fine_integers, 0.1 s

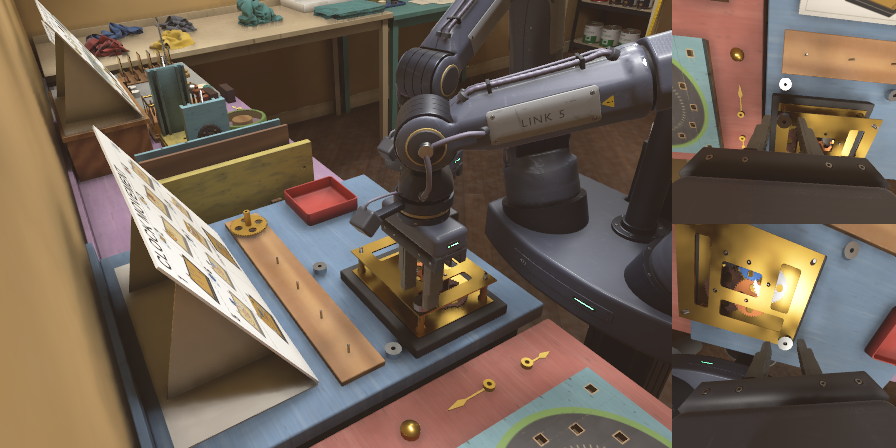R 388 -127 101, 0 0 -100, 40 -92 0, 36. L 507 29 100, 0 0 -100, 2 -100 0, 36. Base. Camera 835 442 553, -38 -74 -55, -87 48 -5
38848,-12667,10061,30726,6406,50,3630,50738,2932,10033,-31400,-272,38,3634,0,0,0

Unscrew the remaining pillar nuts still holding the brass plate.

38794,-12743,10028,30738,6371,-34,3630,50248,2845,10060,-31032,4779,50,3634,-4,-4,-5
